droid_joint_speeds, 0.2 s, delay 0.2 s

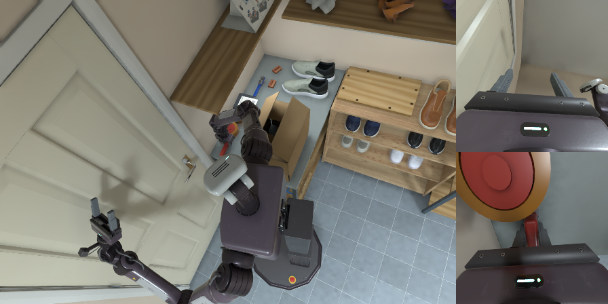R joints 36 61 -71 57 -51 -4 5, 392 -524 837, 0 0 -100, -97 25 0, 22. L joints 44 29 -22 97 -2 55 -71, 509 102 1609, -17 -60 78, -94 35 6, 80. Torso joints 929. Base. Camera -129 197 2394, 29 -37 -88, -95 -20 -23

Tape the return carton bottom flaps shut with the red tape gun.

[-0.01, 0.05, 0.01, 0.08, -0.01, -0.01, 0.03, 1.00, 0.00, 0.00, 0.00, 0.01, 0.00, 0.00, 0.00, 0.27, 0.000, 0.000, 0.000, 0.00]
